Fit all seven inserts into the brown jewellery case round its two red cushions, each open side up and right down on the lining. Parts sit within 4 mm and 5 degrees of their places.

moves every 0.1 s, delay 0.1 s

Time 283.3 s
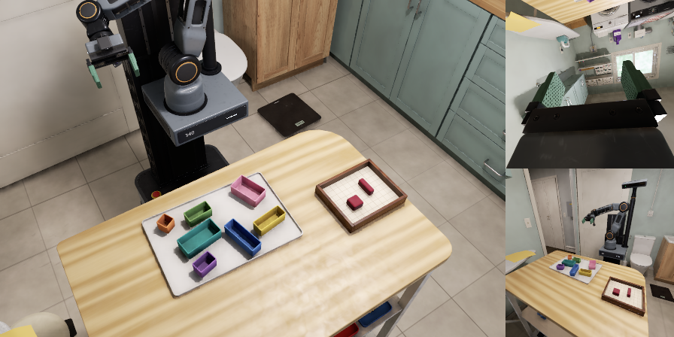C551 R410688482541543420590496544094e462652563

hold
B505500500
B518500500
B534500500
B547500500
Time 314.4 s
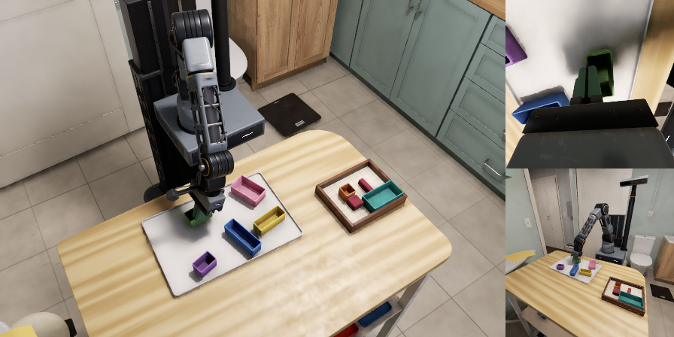C551 R462759419472594483442498582002e462657490

R500483500
R504471500
R510465501501498500500
R524465501504491500500
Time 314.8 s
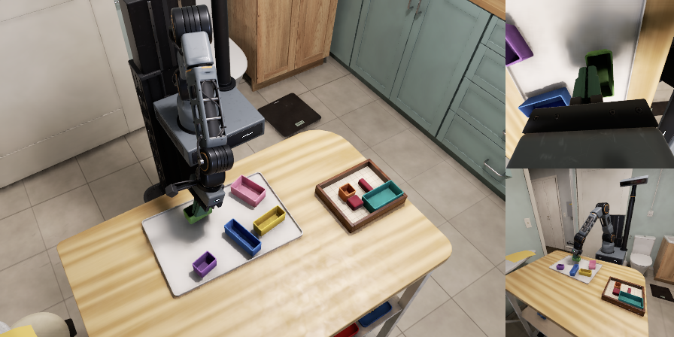C551 R463752419472594483442498582002e461655494

R535472502507482499500
R538482502509475499500
R536490503510472498500
R534497502510471498500
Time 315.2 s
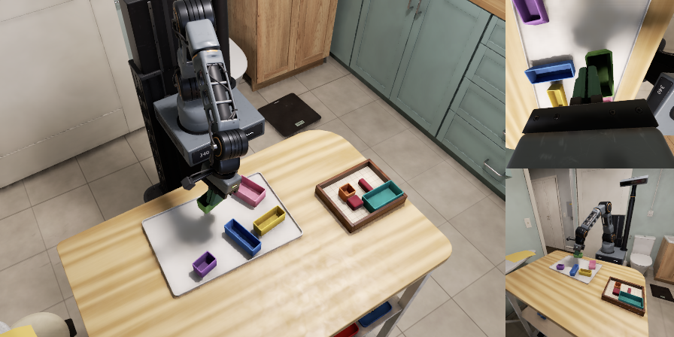C551 R475740420476596485425492566002e463653499

R534499502509471498500
R534500503508471497500
R534500503508470497500
R534500502507470496500
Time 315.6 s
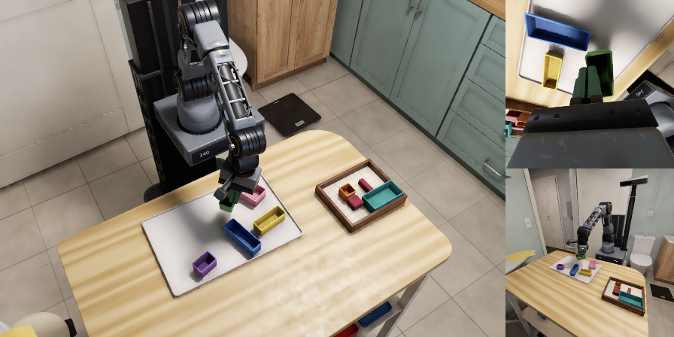C551 R490739421484598490405488528002e467654497

R534501502507470496500
R534500503506470496500
R534500503505470495500
R535500502504470495500
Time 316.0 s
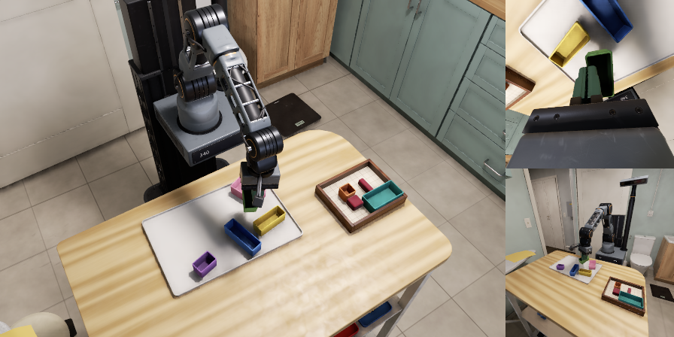C551 R504740422493600495402492484002e471657494

R534500502504470495500
R534500502503470494500
R534500502503470494500
R534500503502470494500
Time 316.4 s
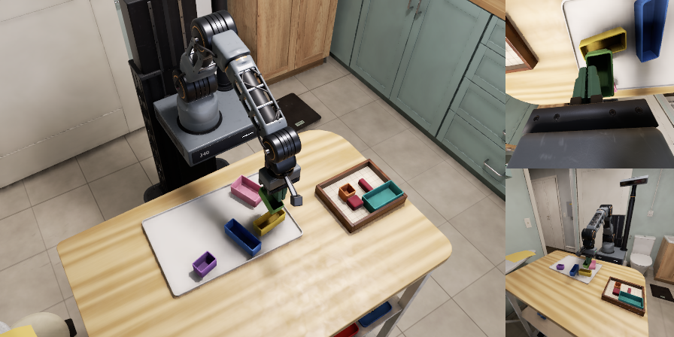C551 R519740423501600499418501443002e476659491

R534500503501470493500
R534499503501470492500
R534499502500470492500
R535500502499470492500
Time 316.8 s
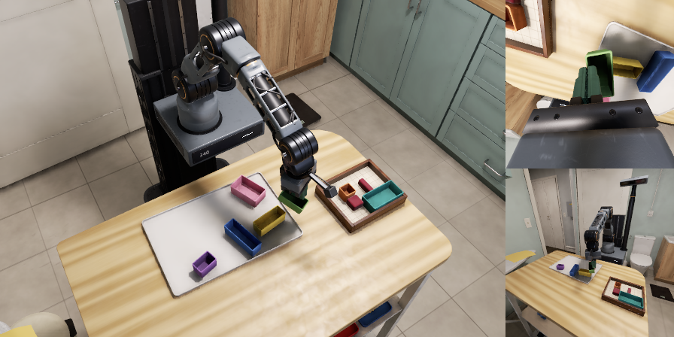C551 R533739424510599504450508414002e481663488

R534500502499470492500
R534500503498470492500
R534501503497471491500
R534501503497471491500
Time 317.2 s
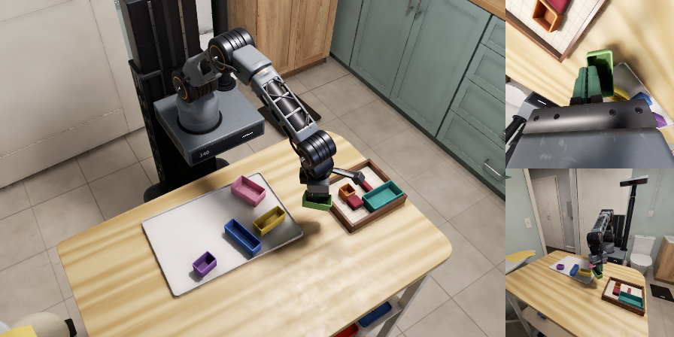C551 R547739425518598509493510401002e487668485

R534502502496471490500
R535503502496473490500
R536505503496476491500
R533508502497482494500
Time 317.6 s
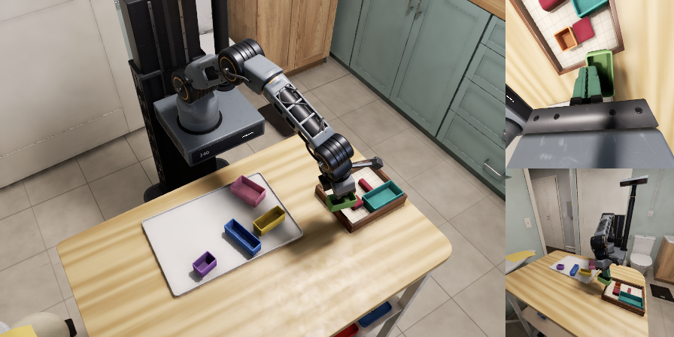C551 R562740426527596513534503406002e494675482

R528511502498489496500
R518510501
R509509500
R503505500
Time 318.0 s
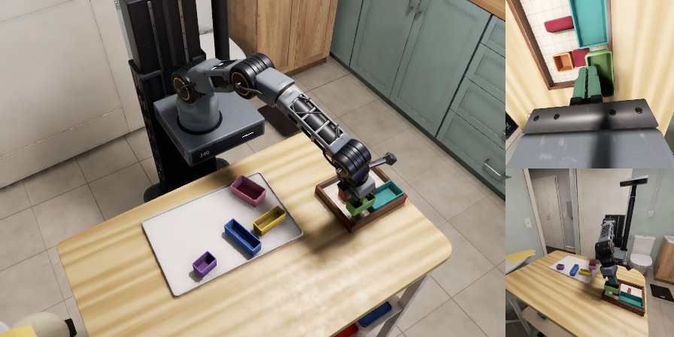C551 R574744427530594515551498414002e500684480

R501502500
hold
hold
hold
R499505500499500500500
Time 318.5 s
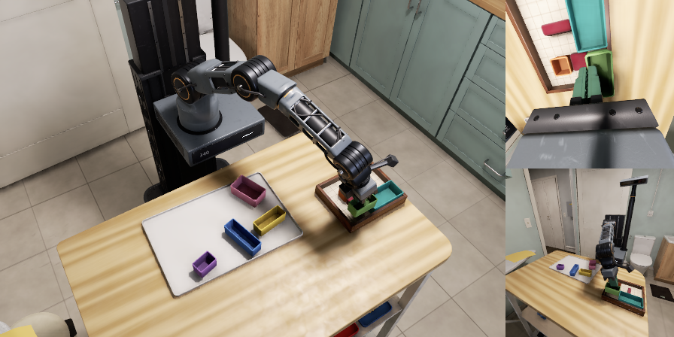C551 R574746427530594515551498414002e501685479

R499510499498500500500
R499513499
R500514500
R500516500
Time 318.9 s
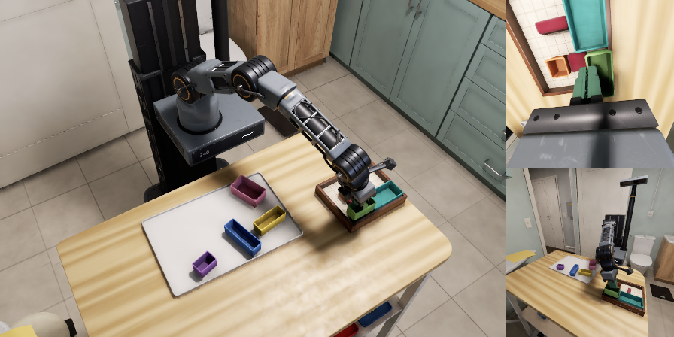C551 R574750427530594514551496414002e501685479

R500517500
R500515500
R499512500
hold
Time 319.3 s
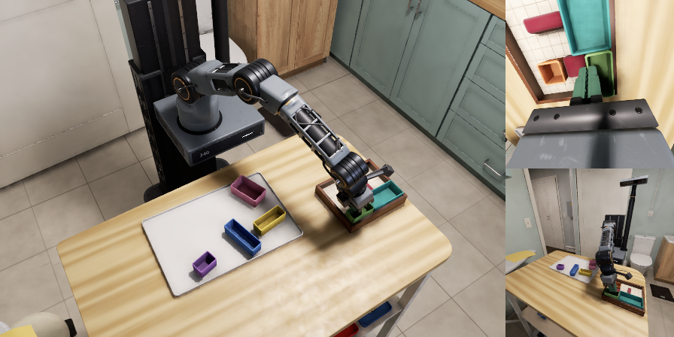C551 R574756427530594514551497414002e502687479

R500502500
hold
hold
R500501500500500500512
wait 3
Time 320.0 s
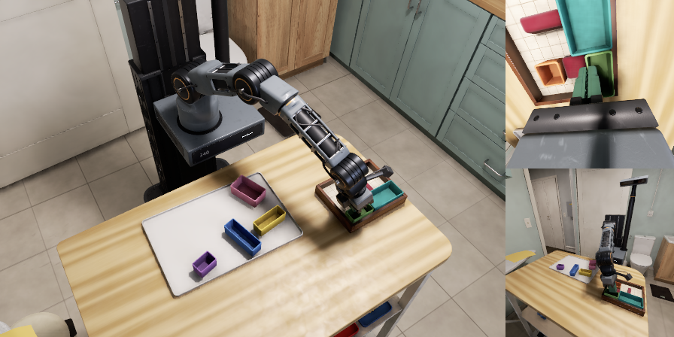C551 R574757427529595513551496414005e502687478

hold
hold
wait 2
R500493500
R498485499
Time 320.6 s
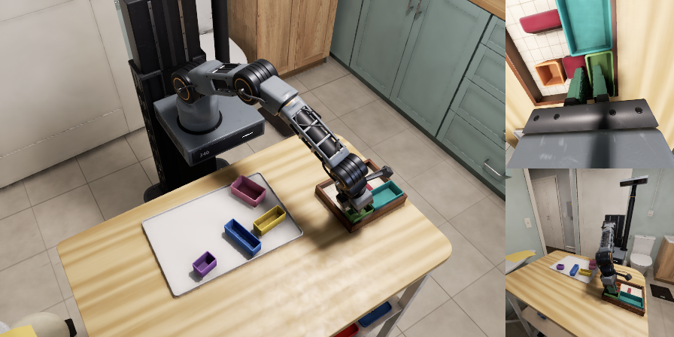C551 R574757427530595514551496414014e502687478

R490476497500501500500
R479473494500504501500
R466476490500512502500
R456482486501519503500
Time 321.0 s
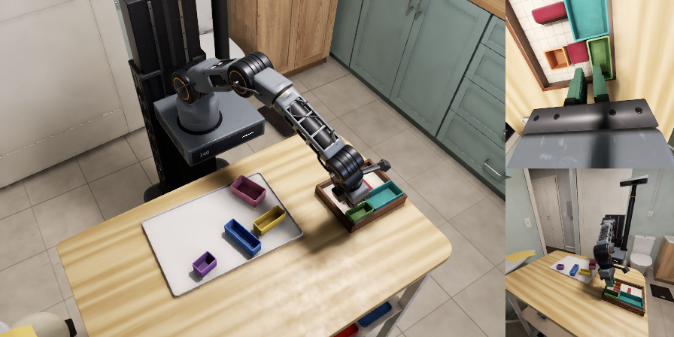C551 R568748425530595512547497412014e499682480

R450490484501523503500
R449495483501525503500
R449498484500526502500
R449499483500526502500
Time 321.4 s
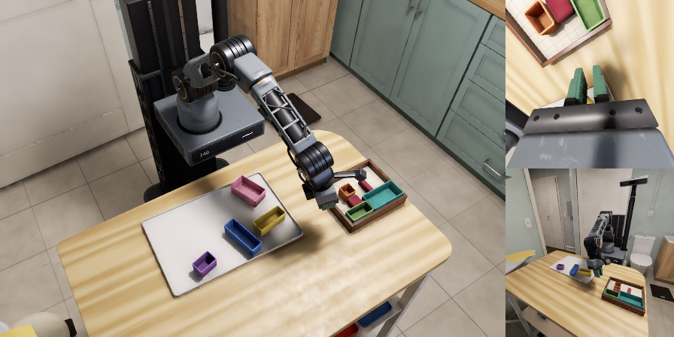C551 R548744418529596503515499401014e488671482

R449500483500526501500
R449500483501526500500
R449500484500526499500
R449501484500525499500
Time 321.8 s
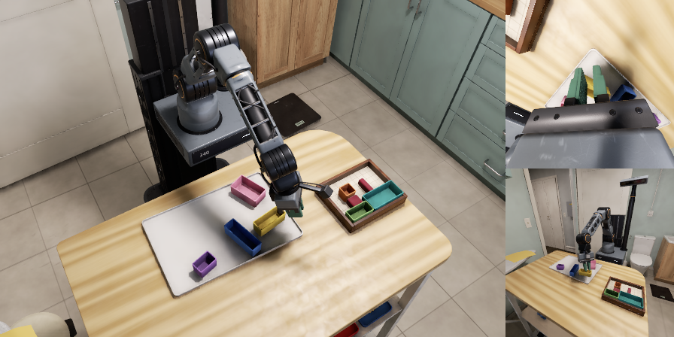C551 R526743411528596493477500403014e477664484

R449502484500525499500
R449503483500525498500
R452505485500523497500
R457508486500520497500
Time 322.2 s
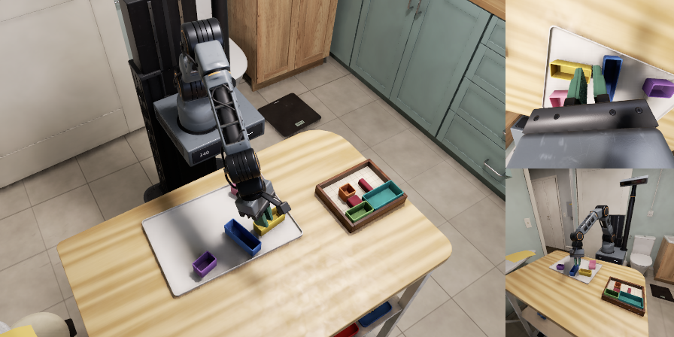C551 R505745405527595483444501417014e468660486

R466511489500513498500
R475512492500507499500
R485512496500503500500
R492510498
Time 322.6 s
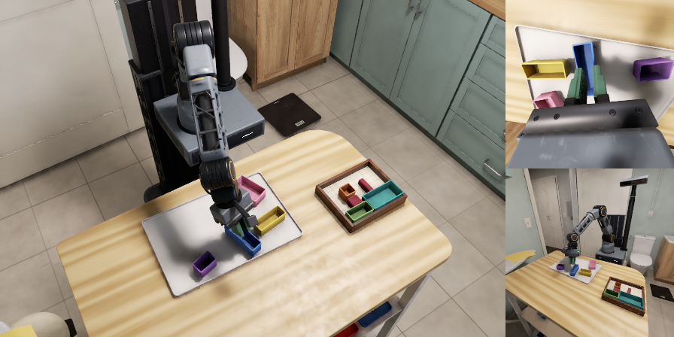C551 R492749400526594478431503428014e463660484

R497506499
hold
hold
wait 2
R501505500500501500500
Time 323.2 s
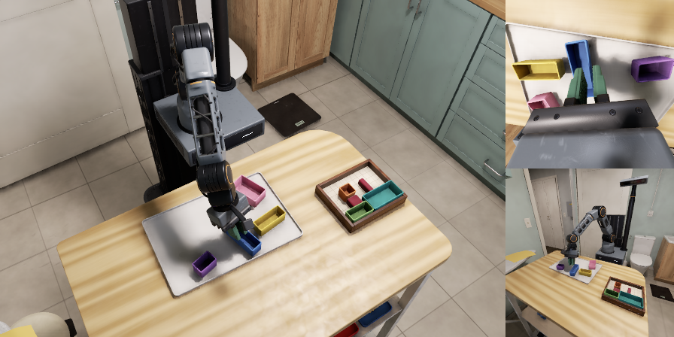C551 R490751400526594478430503428014e463661483

R502511501
R502516501500501500500
R501516500500501500500
R500514500
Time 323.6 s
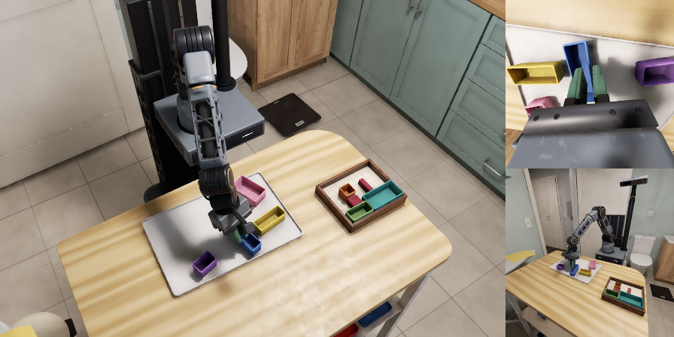C551 R491756400526594478429503429014e463662482

R500509500
R500504501
hold
hold
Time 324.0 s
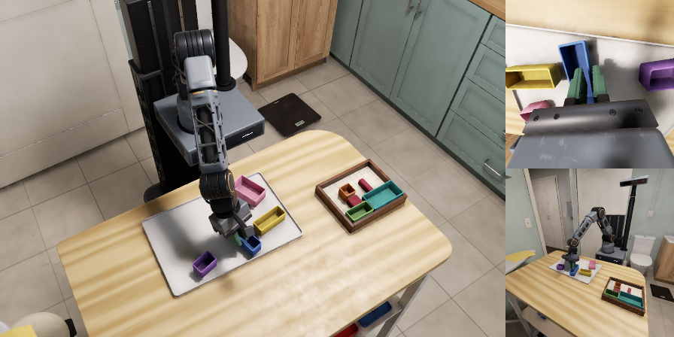C551 R491759400526594478429503429014e464664480

hold
R499500499500500500486
hold
R500500500
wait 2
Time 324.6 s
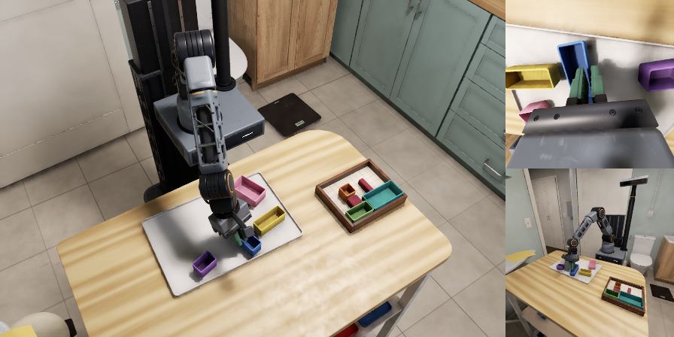C551 R491759400526594478429503429005e464664480

hold
hold
hold
R500492500
R501483500
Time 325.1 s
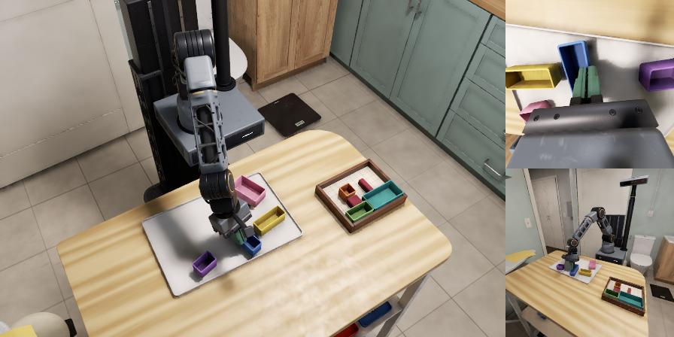C551 R491759400526594478429503429002e464664480

R504471502
R509464505500501500500
R522464511500502500500
R535470517500503500500
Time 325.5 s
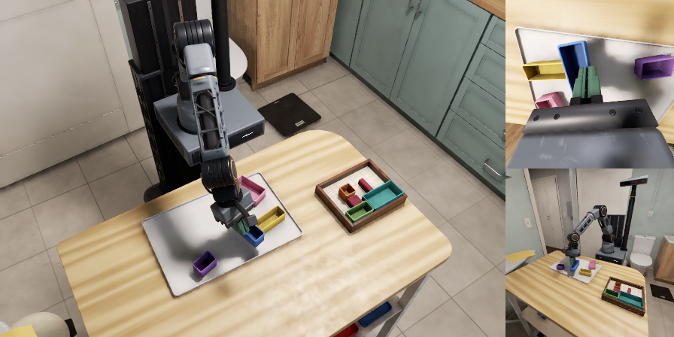C551 R494747402525594477428503430002e464660485

R544481521500504500500
R547491523500505500500
R549497524500506500500
R550499524500506500500
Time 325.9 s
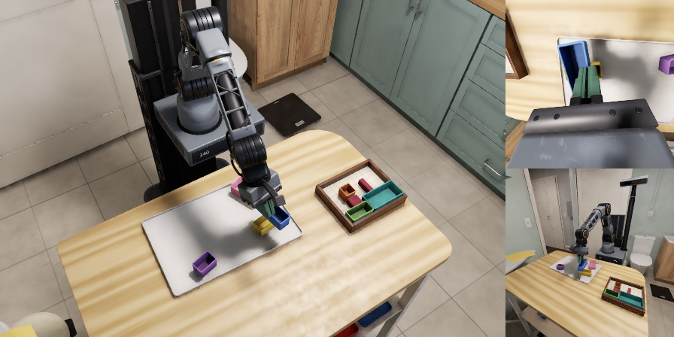C551 R512740411523594476424502435002e468657492

R550499524500506500500
R549500524500506500500
R549501524500505499500
R549502524500505499500
